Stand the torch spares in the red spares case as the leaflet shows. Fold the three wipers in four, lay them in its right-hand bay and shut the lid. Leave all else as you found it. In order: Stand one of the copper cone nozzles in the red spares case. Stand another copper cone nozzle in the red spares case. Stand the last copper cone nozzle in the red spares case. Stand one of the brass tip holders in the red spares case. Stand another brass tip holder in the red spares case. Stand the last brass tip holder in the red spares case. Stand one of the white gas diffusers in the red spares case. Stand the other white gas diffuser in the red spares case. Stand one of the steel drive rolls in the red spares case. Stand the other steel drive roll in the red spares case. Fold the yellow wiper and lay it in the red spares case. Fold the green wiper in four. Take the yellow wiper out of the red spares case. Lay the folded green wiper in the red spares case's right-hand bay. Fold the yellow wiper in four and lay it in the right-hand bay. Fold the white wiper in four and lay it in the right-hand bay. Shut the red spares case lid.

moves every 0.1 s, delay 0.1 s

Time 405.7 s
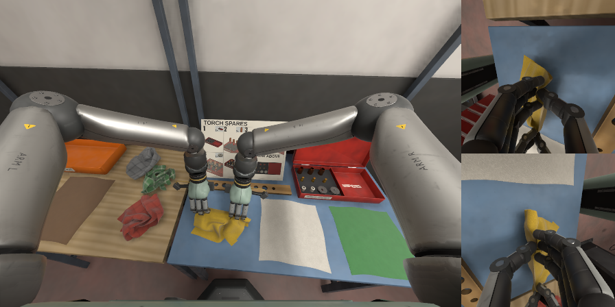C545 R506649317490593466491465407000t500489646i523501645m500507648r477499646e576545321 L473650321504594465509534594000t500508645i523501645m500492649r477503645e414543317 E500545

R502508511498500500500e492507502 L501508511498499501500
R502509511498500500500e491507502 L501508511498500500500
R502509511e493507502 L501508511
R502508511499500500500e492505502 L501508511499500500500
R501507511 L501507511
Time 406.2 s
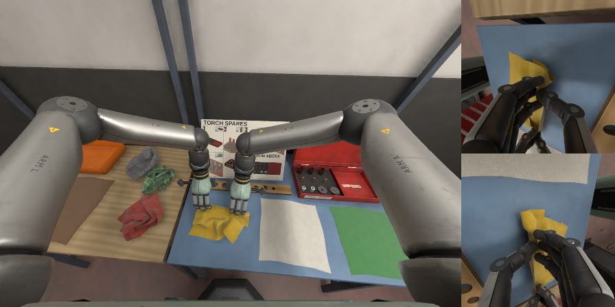C545 R507655324490592463491462408000t500489646i523501645m500507648r477499646e572549322 L473655327503592462509538592000t500508645i523501645m500492649r477503645e421547319 E500545

R501506511499500500500 L501506510
R502506509 L500505509499500500500
R501505509 L500505509
R501504508500500500500 L501504508
R501504506499500500500 L501503507
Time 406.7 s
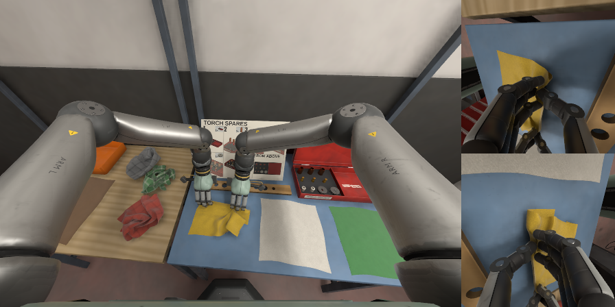C545 R507658330490591461491460409000t500489646i523501645m500507648r477499646e568551322 L473659333503592460509540591000t500508645i523501645m500492649r477503645e426549320 E500545

R501503505 L500503506500500500500
R501502505 L500503504
R501502503 L500502503499499501500
R501501502 L500501502
L500500500500500500500
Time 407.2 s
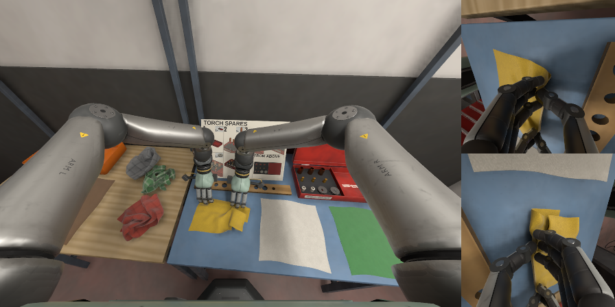C545 R507660333490591460491459409000t500489646i523501645m500507648r477499646e566552322 L474660337503591459508541591000t500508645i523501645m500492649r477503645e429551321 E500545

hold
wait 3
R501500499
hold
R500499499t500508497i500502501m500493497r500500499 L500498500t500494497i500497500m500509496r500498500
R500498500501500500500t500498498i500511502m500503498r500511501 L500497501501500500500t500504499i500488501m500498497r500488501
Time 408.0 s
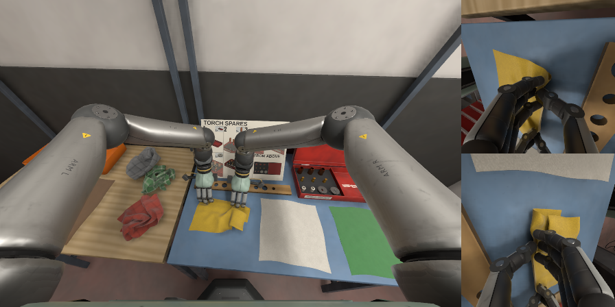C545 R507660333490591460491459409000t500489646i523501645m500507648r477499646e566552322 L474660337503591459509541591000t500508645i523501645m500492649r477502645e429551321 E500545

R501497502502500500500t500489499i500518502m500514498r500515500 L500496502502500500500t500514500i500480502m500487498r500482501
R501495503502501501500t500486500i500520502r500520501 L500494502503501499500t500517500i500483501m500487497r500478501
R500492501503501500500t500487501i500514501m500515500r500518501 L500492501504501499500t500516501i500484501m500486499r500482501
R500490499504500499500i500508500 L500490499504500500500t500509500
R500488499504499499500t500496500 L499487498505500500500m500496500
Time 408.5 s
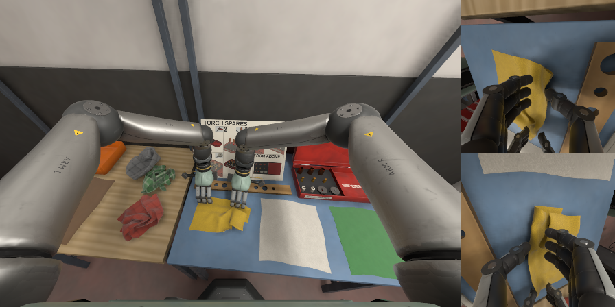C545 R507657334490593465491464407028t500477645i523522647m500522647r477521647e568550322 L473657338503593464509535593029t500524645i523479646m500478646r477479647e426548320 E500545

R500487498504500499500 L499486497505500500500
R500487496505500499500 L498487494506500501500
R500487494505500499500 L497488491506500501500
R501489491505500499500 L496491489506500500500
R501492488506499498500 L495494487506501500500
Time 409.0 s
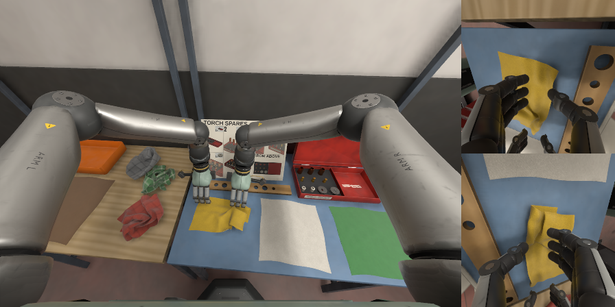C545 R508651333492596473490473404031t500475645i523523647m500524647r477524647e572544321 L472651335503597475509525596031t500525645i523476647m500476646r477477647e418542317 E500545

R501495486506499498500 L494497485505501501500
R502496486506500499500 L494498485504500501500
R503497486505500499500 L495498486504500500500
R502497486505500499500 L496498486505500500500
R501498486505500498500 L495499485505500500500
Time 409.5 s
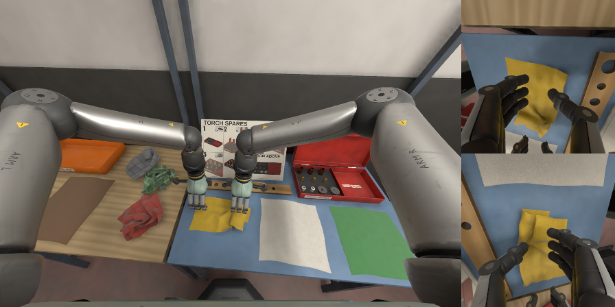C545 R509649326494599484490484402031t500475645i523523647m500524647r477524647e575541320 L469650328502599484510515598031t500525645i523476647m500476646r477476647e410540315 E500545

R502499485505500498500e498494499 L495499485505500500500
R502500485505500498500e498495500 L495500485505500501500e494497497
R501501486505500499500 L496502485505500501500e496497498
R501503486504500499500 L496503486504500500500
R502504486503500499500 L496505487504500500500
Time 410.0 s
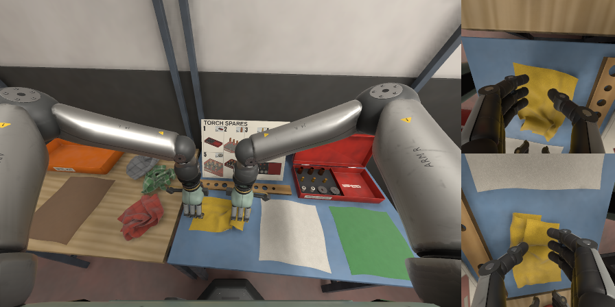C545 R509650319497600493490493401031t500475645i523523647m500524647r477524647e575540320 L466651321501600493510507599031t500525645i523476647m500476646r477476647e406539313 E500545

R501504488503500499500 L497505488504500501500
R501505490503500499500 L498505489503500501500
R501505491503499499500 L498505491502501500500
R501504492502500499500 L498504492502500500500
R501503493502500499500 L499503493502500500500
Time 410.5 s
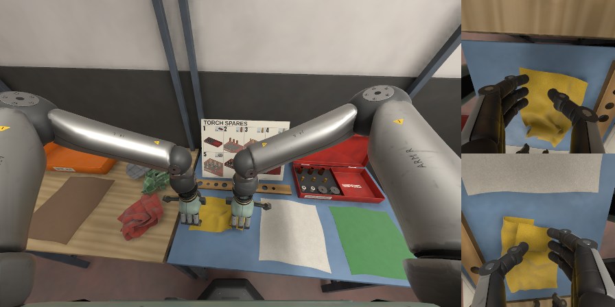C545 R510653314499600498490498401031t500475645i523523647m500524647r477524647e572541321 L465654316500600499510501600031t500525645i523476647m500476646r477476647e404541312 E500545

R501502495 L499502495
hold
L500500498
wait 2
R500500499t500501500i500499500m500499500r500499500 L501500499
R500503499t500502500 L501502499
